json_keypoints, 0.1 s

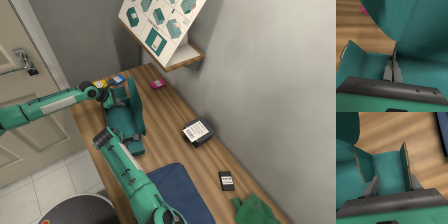R 475 96 17, 38 -7 -92, -32 -94 -6, 69. L 595 345 28, 66 -24 -72, -36 -93 -1, 2. Base. Camera 330 -204 803, 46 37 -81, 75 -64 13
{"right": {"points": [429.5, 104.5, 127.7, 489.6, 137.9, 19.7, 460.8, 53.6, 14.5]}, "left": {"points": [516.7, 373.6, 114.1, 591.3, 334.3, 28.0, 599.3, 355.1, 28.4]}, "base": [0.0, 0.0, 0.000]}

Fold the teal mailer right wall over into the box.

{"right": {"points": [430.0, 102.3, 123.3, 490.3, 137.5, 16.1, 461.5, 53.8, 9.1]}, "left": {"points": [515.1, 371.9, 108.0, 590.4, 333.0, 22.5, 597.8, 352.0, 22.8]}, "base": [0.1, -0.1, 0.000]}
